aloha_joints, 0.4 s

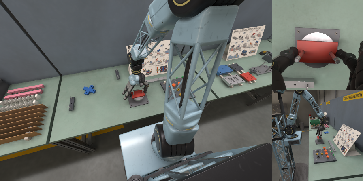R joints 12 16 18 132 -3 47 -80, 449 35 93, -24 2 -97, 3 100 1, 93, tips 0 -60 175, 30 106 171, 0 56 178, -30 106 172. Torso joints 464. Base. Head -17 54. Camera 10 182 756, 56 -17 -81, -29 -96 0
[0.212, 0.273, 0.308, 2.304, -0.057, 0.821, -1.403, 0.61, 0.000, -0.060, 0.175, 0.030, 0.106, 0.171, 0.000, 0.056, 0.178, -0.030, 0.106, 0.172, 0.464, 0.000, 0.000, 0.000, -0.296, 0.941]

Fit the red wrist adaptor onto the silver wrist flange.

[0.214, 0.274, 0.308, 2.306, -0.054, 0.817, -1.406, 0.99, 0.000, -0.092, 0.176, 0.030, 0.093, 0.178, 0.000, 0.088, 0.179, -0.030, 0.093, 0.178, 0.464, 0.000, 0.000, -0.001, -0.295, 0.941]
